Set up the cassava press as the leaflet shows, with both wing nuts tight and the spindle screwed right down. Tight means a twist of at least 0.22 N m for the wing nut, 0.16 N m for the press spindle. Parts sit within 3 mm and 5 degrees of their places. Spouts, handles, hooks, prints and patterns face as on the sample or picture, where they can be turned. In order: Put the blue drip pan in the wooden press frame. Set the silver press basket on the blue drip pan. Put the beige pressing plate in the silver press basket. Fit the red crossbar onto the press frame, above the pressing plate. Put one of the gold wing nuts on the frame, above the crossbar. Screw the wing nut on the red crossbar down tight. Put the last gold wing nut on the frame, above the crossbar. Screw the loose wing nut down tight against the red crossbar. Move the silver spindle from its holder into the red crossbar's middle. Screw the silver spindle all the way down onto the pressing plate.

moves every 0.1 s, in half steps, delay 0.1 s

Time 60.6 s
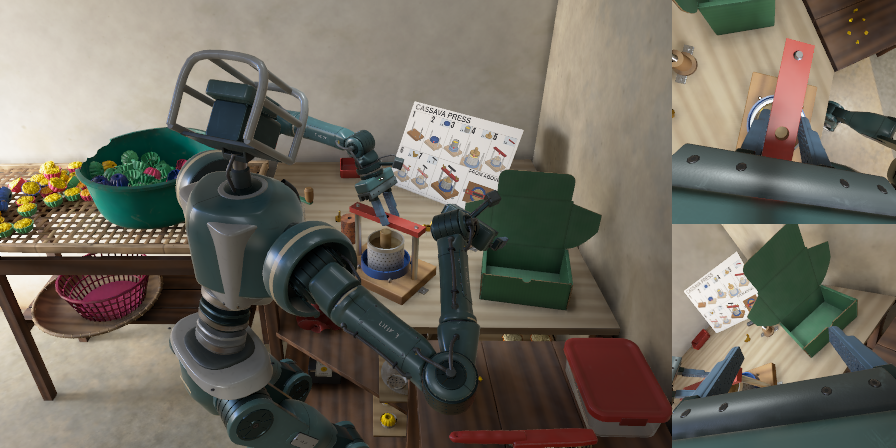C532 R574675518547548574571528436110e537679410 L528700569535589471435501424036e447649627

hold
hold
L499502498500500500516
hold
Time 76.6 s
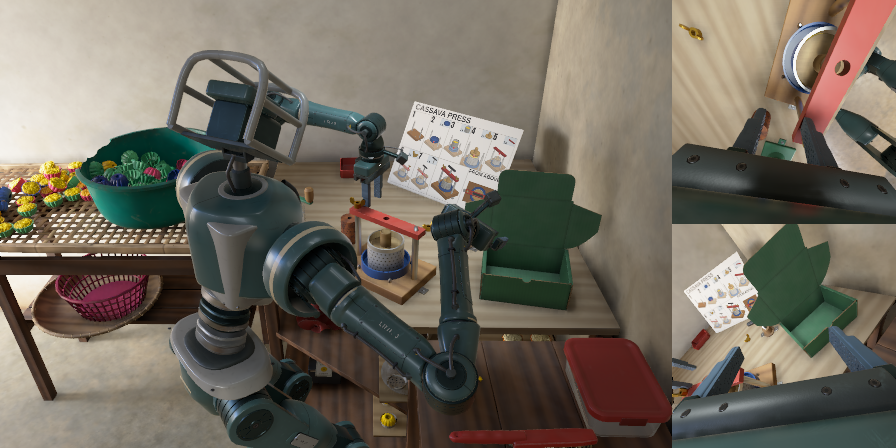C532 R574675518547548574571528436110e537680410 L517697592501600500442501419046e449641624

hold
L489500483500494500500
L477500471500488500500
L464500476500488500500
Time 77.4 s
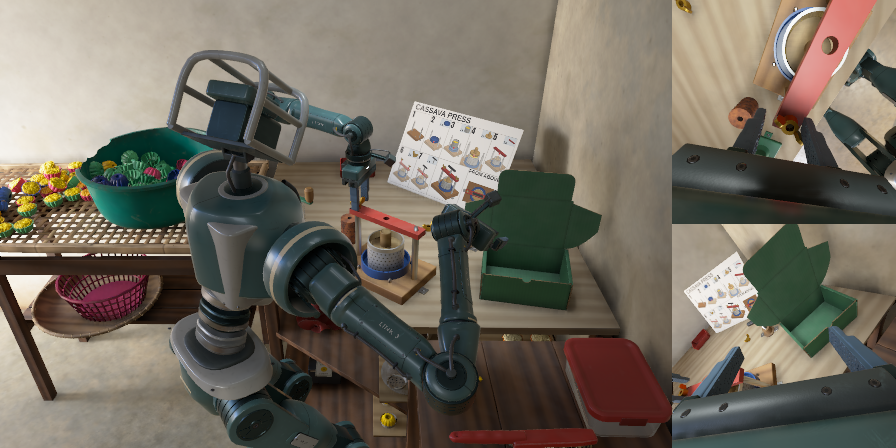C532 R574675518547548574571528436110e537680410 L508698589502600500452501412046e443640626

L474500535501488502500
L492502539501488502500
L510502538500488500500e492498502
L525500529500488500500
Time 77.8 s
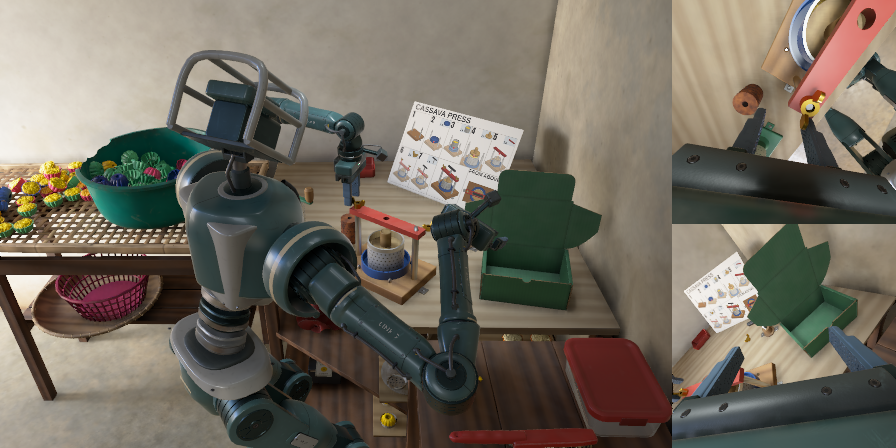C532 R574675518547548574571528436110e537680410 L504698596501600500461500408047e436641629

L535498517500488500500
L536500503500488500500
L534500491502488499500
L530500479502488499500
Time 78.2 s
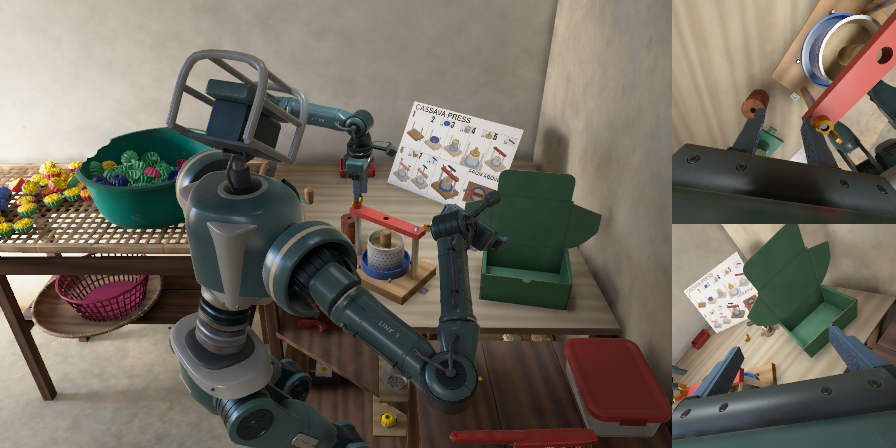C532 R574675518548548574571528436110e537679410 L510698599500600500469500405047e440641628

L525502470500488500500
L508502464500488500500
L490500462499488498500
L474500469499488498500
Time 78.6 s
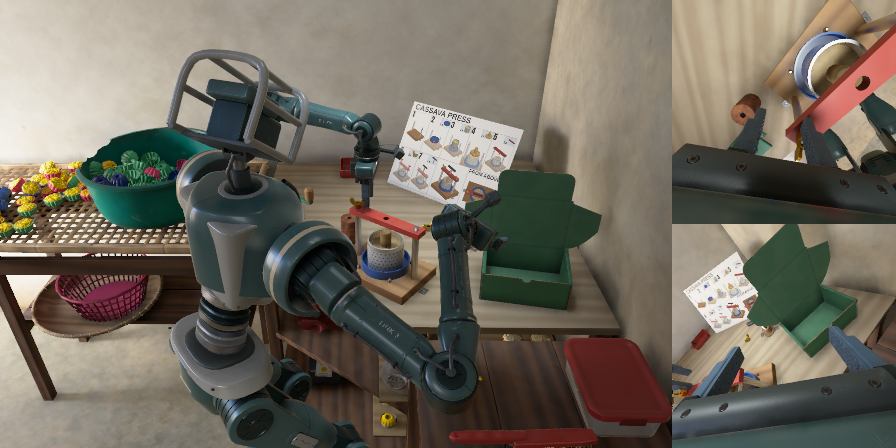C532 R574675518547548574571528436110e537679410 L514698593501600501478501402046e446640625

L463500482500488500500
L458500494500488500500
L458500503500488500500
L460500515498490501500
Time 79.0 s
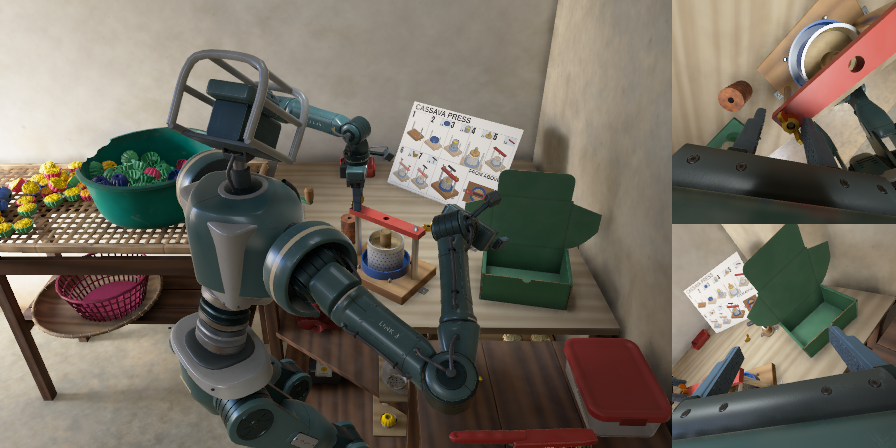C532 R574675518547548574571528436110e537679410 L507698589501600500486501401046e442639627

L469500522498490501500e464498509
L488500507
L509500484501498502489
L525502475
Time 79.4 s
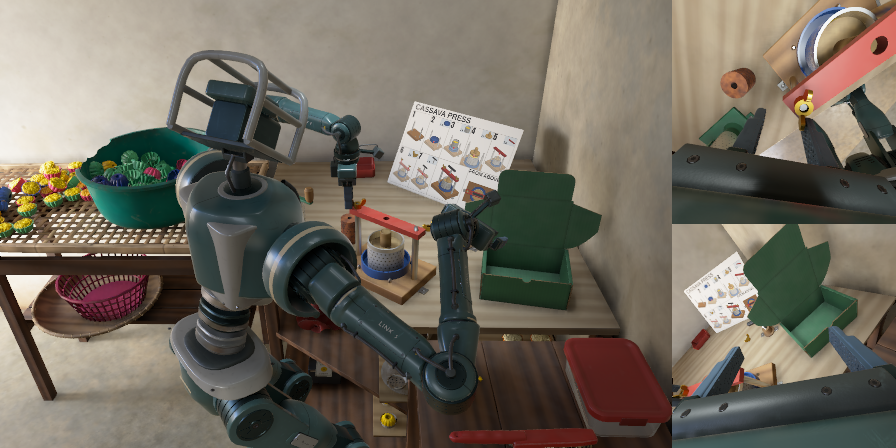C532 R574675518548548574571528436110e537680410 L501698592501600500494500400046e435639629

L531506478
L521504488
L507502496
hold
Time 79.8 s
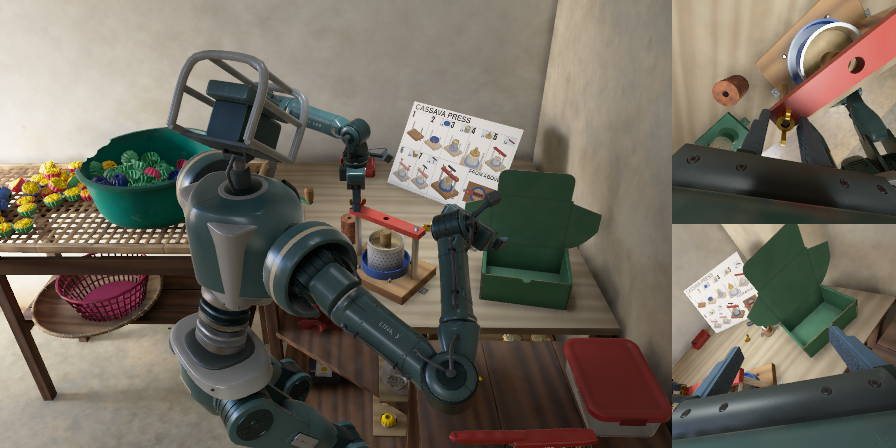C532 R574675518548548574571528436110e537680410 L506699588500600500494500400036e442639626

L500500500500500500464
hold
hold
hold
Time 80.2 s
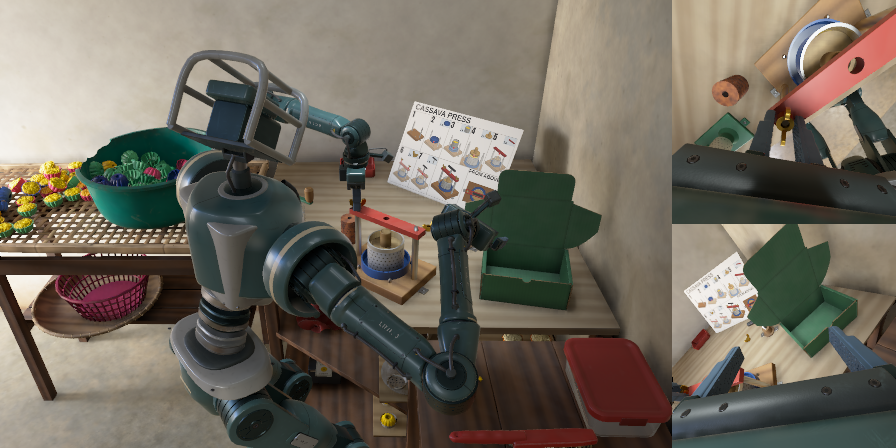C532 R574675518547548574571528436110e537680410 L507699587500600500494500400021e442639626

hold
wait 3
L498500501500544500500
L498500501500588500500
L498500501500598500500e499508503
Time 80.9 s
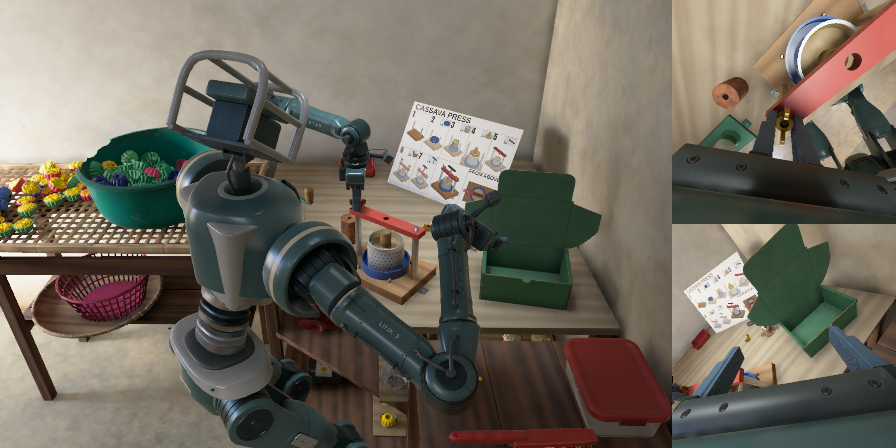C532 R574675518547548574571528436110e537680410 L507699587500600500480500402020e442639626

L497500499500594500500
L499500498500588500500
L499500498500578500500
L498500496500566500500
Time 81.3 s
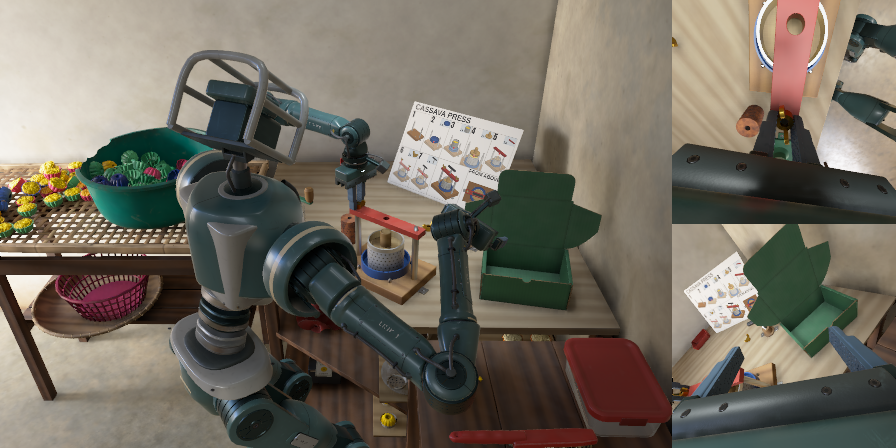C532 R574675518547548574571528436110e537680410 L506699588501600500422501438019e442642627

L498500496500556500500
L497500495500542500500
L497500495499528503500
hold
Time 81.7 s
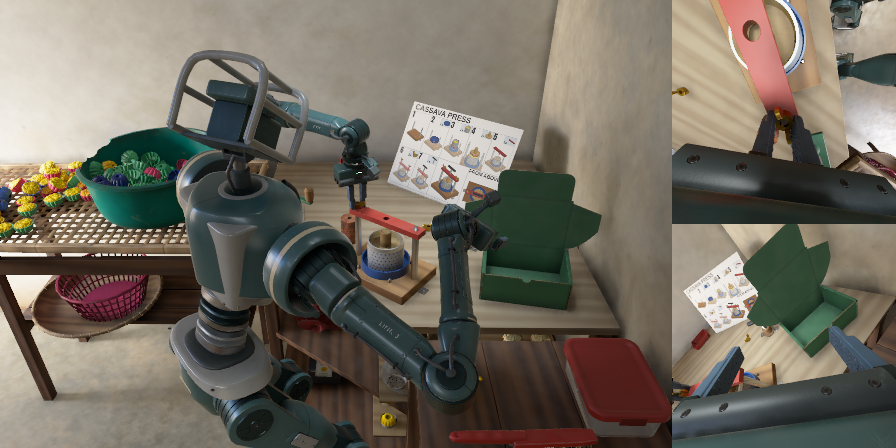C532 R574675518547548574571528436110e537680410 L507699588502600501404502471020e442643628

L496500497499510503500
hold
hold
L496500497498506501523
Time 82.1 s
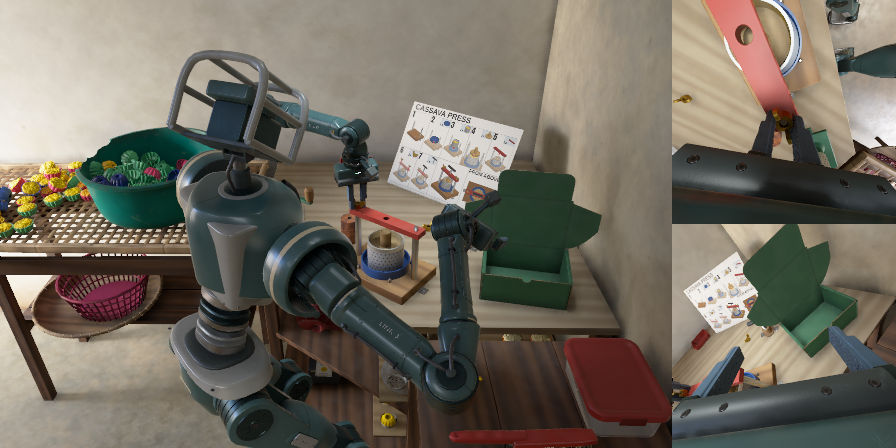C532 R574675518547548574571528436110e537680410 L507699588502600501403502476021e443644628

hold
L496500497499504503500
hold
hold
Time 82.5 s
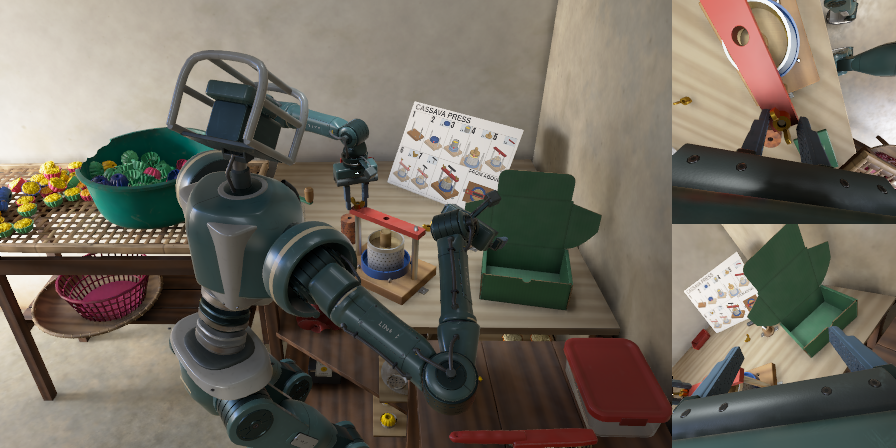C532 R574675518548548574571528436110e537680410 L506699587501600501402502478040e443644628

hold
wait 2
L500486500
L500470500
L499454503500494500500e493472495
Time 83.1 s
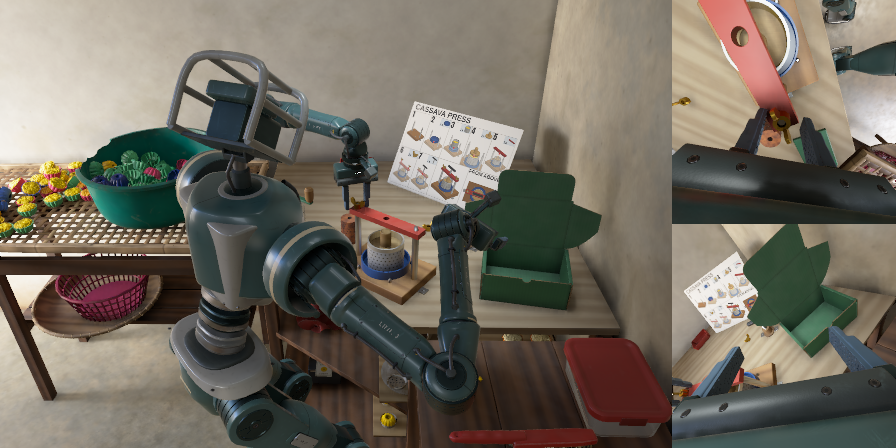C532 R574675518547548574571528436110e537680410 L506698587501600501402501478044e443643627

L496446509500488500500
L488446525500478500500
L480452538500470500500
L474458548500468500500
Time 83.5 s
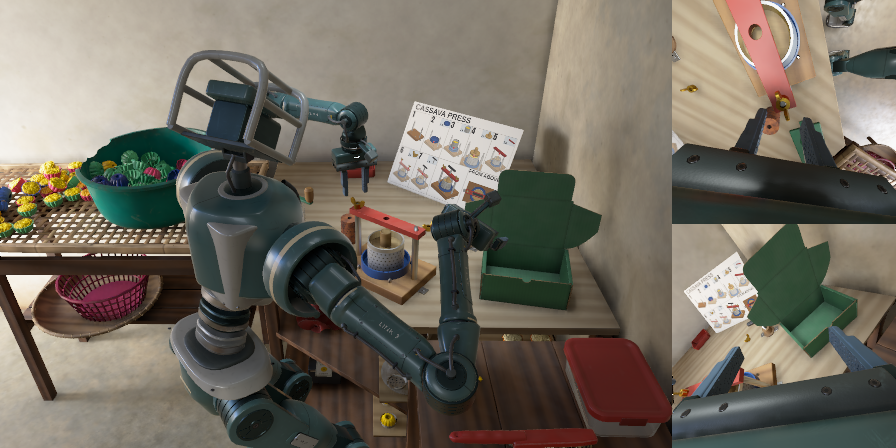C532 R574675518547548574571528436110e537680410 L505687590501600501405501469044e440638627

L473462551500468500500
L472468552500466500500
L473474554500466500500
L473492551500470500500
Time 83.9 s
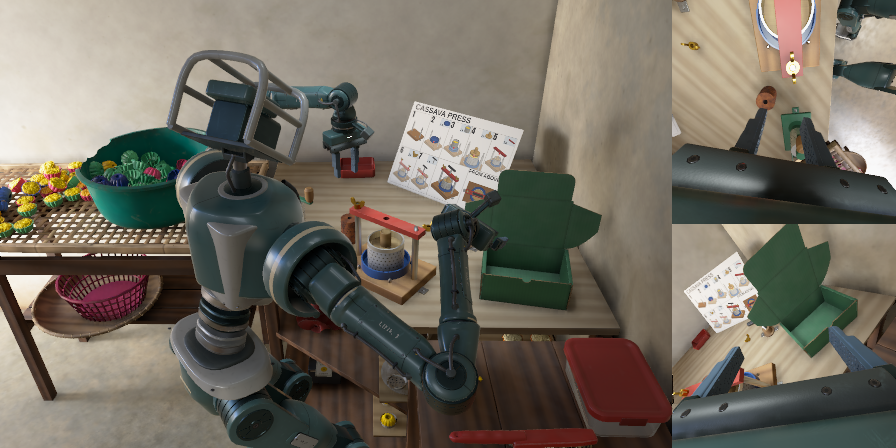C532 R574675518547548574571528436110e537680410 L499678601501600501416501446044e430637629

L478510542501474502500
L487520526501480502500
L494520510500486500500
L498514501
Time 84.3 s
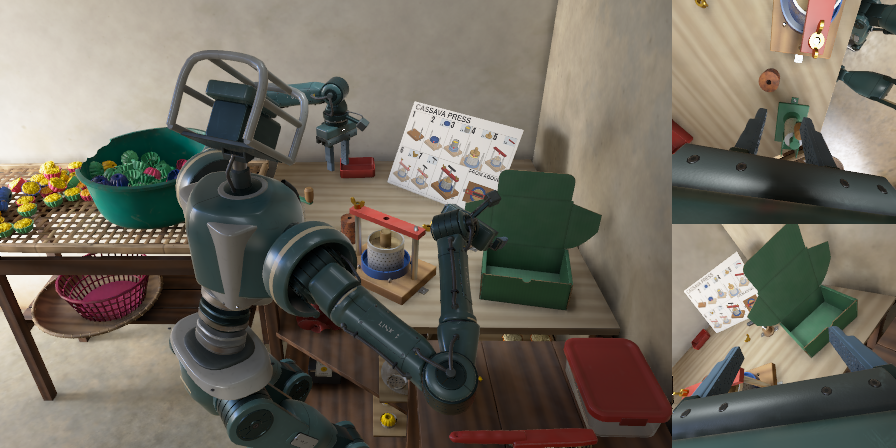C532 R574675518547548574571528436110e537680410 L494679610500600501428501430044e423639630

hold
hold
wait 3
L502498499
hold
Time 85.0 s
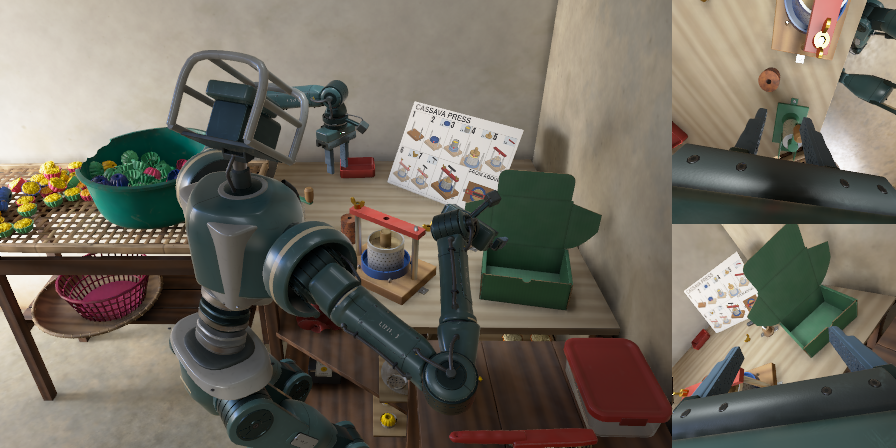C532 R574675518548548574571528436110e537680410 L494681610501600500430501429044e423639631

hold
hold
B500500497
B499502490
B498504479
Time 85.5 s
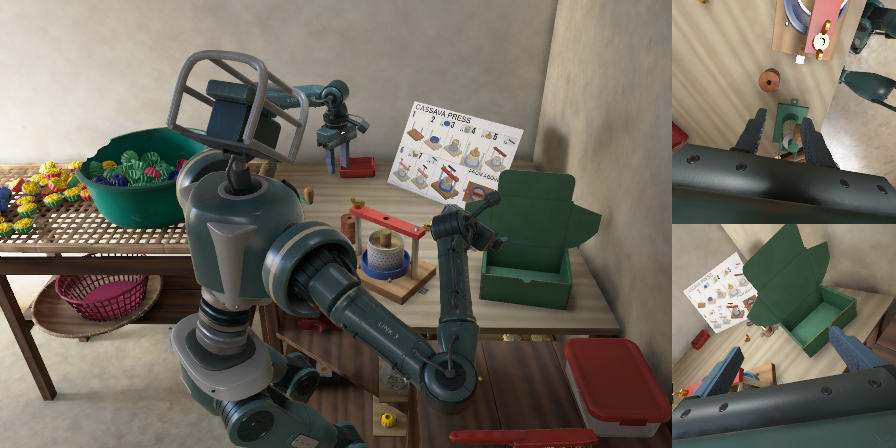C532 R574675518548548573571528435110e537680410 L494681610501600500430501429044e423639631

B497505467
B496507457
B495509448
B495510440
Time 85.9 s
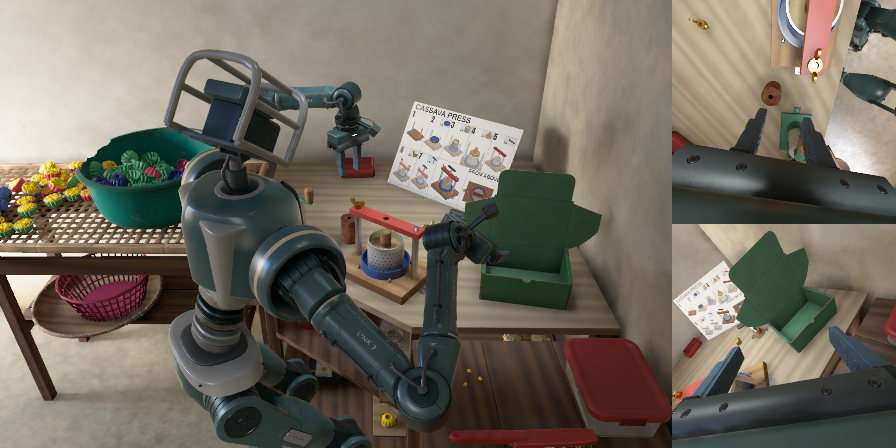C532 R572675504556548568563528428110e525680402 L504681604501600500422501437044e433639633

B494511434
B494511429
L500500500 B494512425
B493513423
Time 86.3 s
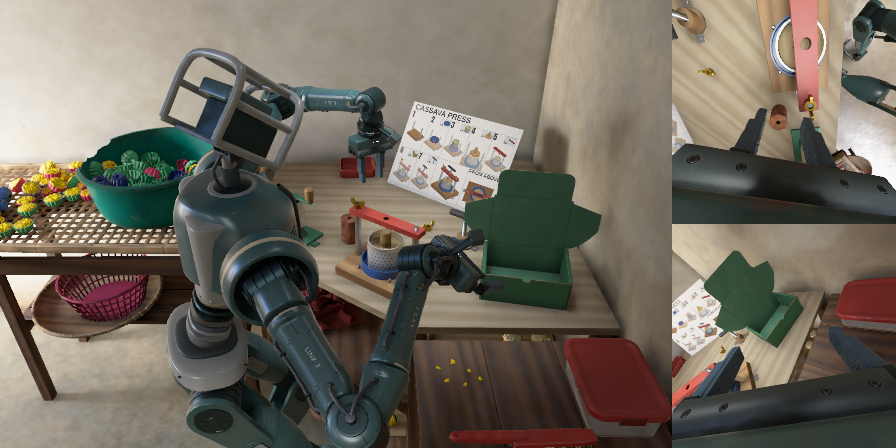C532 R566675482567548556549528418110e499680390 L516681593501600500412501452044e455639634

B493513423
B494512425
B494512428
B494511433
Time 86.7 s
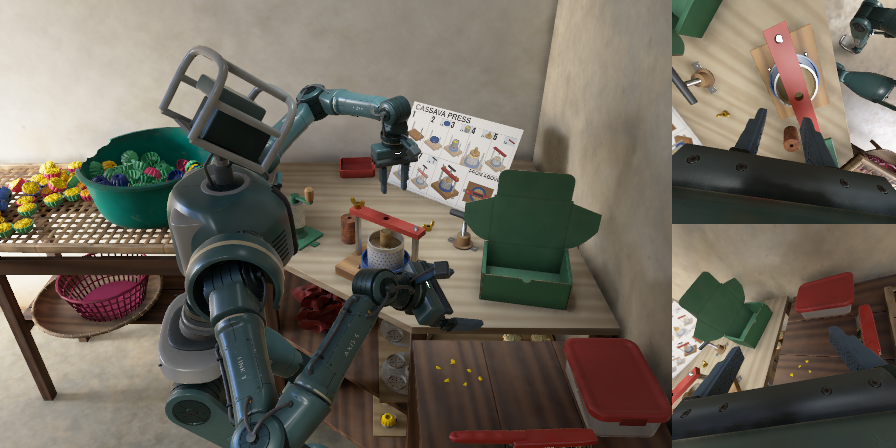C532 R550675454579548537526528408110e465680382 L532681574501600500403501477044e480639630

B495510439
B495509447
B496507456
B497505466
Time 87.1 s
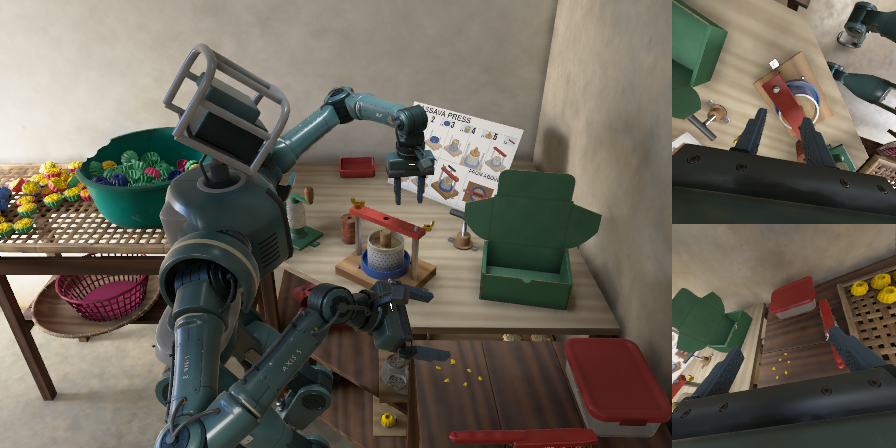C532 R535675437585548522509528405110e437680382 L539681558501600500400501495044e499639623

B498504477
B499502488
hold
hold
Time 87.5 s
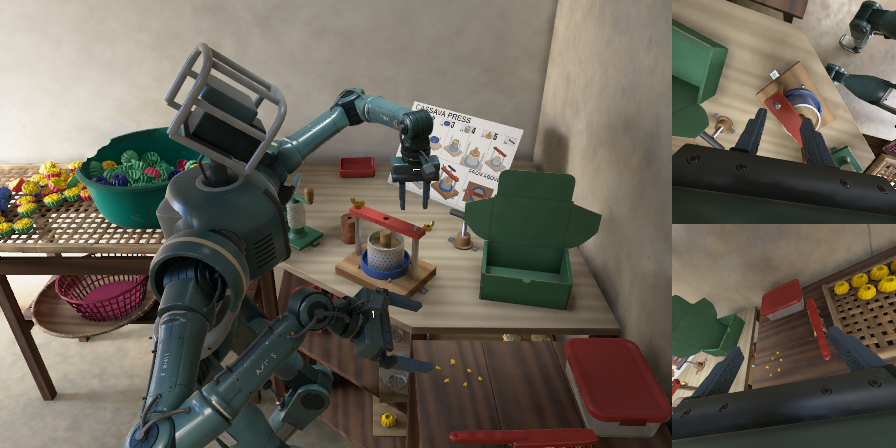C532 R529675432586548517503528404110e426680384 L540681553501600500400501501044e506639618

hold
hold
L503506511500494500500
L508514525501486498500
